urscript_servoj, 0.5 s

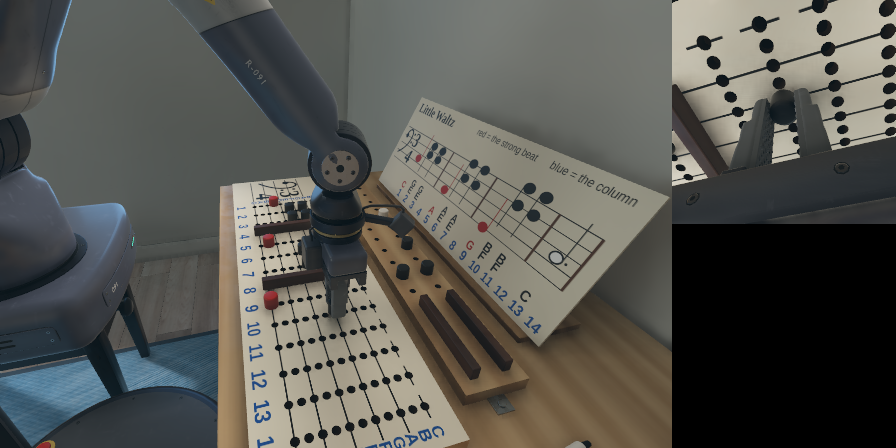R joints 15 48 95 0 37 -14, 473 -109 22, -1 0 -100, -1 -100 0, 20. Torso joints 506. Base. Camera 359 -481 383, 25 83 -50, 96 -28 1
servoj([0.2572, 0.8396, 1.6629, -0.0020, 0.6438, -0.2413])
rq_move(209)
set_torso([0.506])
set_base([0.000, 0.000, 0.0000])

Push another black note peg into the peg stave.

servoj([0.2571, 0.8559, 1.6592, -0.0024, 0.6323, -0.2407])
rq_move(186)
set_base([0.000, 0.000, -0.0003])
